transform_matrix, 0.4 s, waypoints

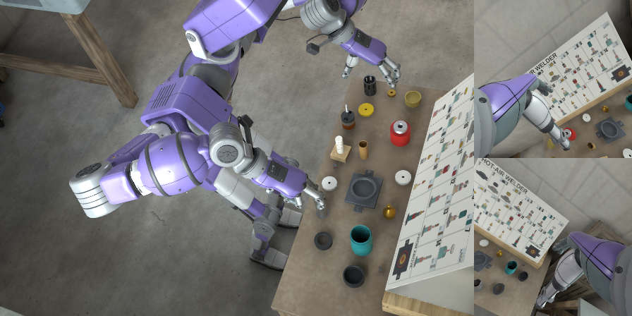R 373 -318 440, 0 0 -100, 100 0 0, 96, tips 15 -12 123, 23 106 124, 6 106 125, -10 40 68. L 443 39 419, 0 0 -100, -100 0 0, 96, tips 15 12 123, 23 -106 124, 6 -106 125, -10 -40 66. Base. Camera 709 -817 1527, -38 42 -82, 91 35 -23
right matrix: 0.000 1.000 0.001 0.373 1.000 0.000 0.001 -0.318 0.001 0.001 -1.000 0.440; gripper: 0.096; thumb: 0.015 -0.012 0.123; index: 0.023 0.106 0.124; middle: 0.006 0.106 0.125; ring: -0.010 0.040 0.068
left matrix: 0.002 -1.000 -0.001 0.443 -1.000 -0.002 -0.001 0.039 0.001 0.001 -1.000 0.419; gripper: 0.096; thumb: 0.015 0.012 0.123; index: 0.023 -0.106 0.124; middle: 0.006 -0.106 0.125; ring: -0.010 -0.040 0.066
base: 0.000 0.000 0.000

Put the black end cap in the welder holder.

right matrix: -0.044 0.999 -0.004 0.378 0.999 0.044 -0.006 -0.319 -0.006 -0.004 -1.000 0.435; ring: -0.010 0.040 0.066
left middle: 0.005 -0.106 0.125
